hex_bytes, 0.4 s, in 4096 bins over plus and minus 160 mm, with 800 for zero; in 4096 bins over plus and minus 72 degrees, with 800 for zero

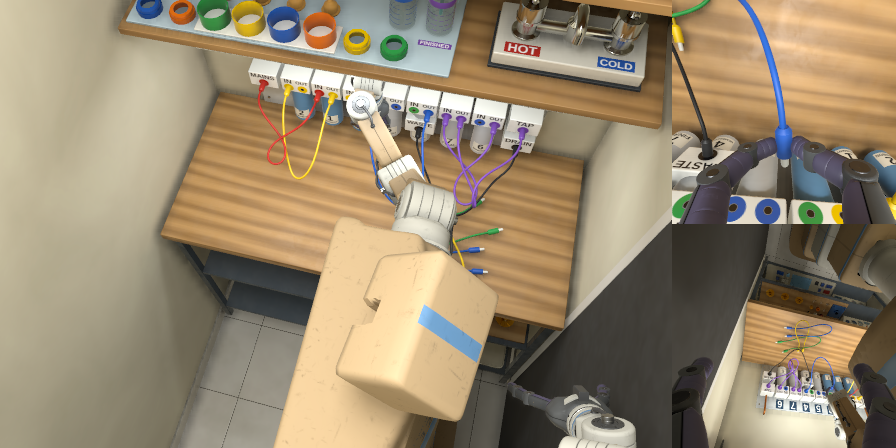R 310 1086 201, 2 87 49, -100 0 4, 126, tips 0 -74 146, 0 74 147. L 13 1416 957, 1 100 8, -99 0 11, 9, tips 0 13 145, 0 -12 145. Base. Camera 1622, -5 90 43, 100 6 0

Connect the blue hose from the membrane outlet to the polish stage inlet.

8008008008008008000008008008008008008005B676C82F80F7F68C3FFF800800800800800800800800800
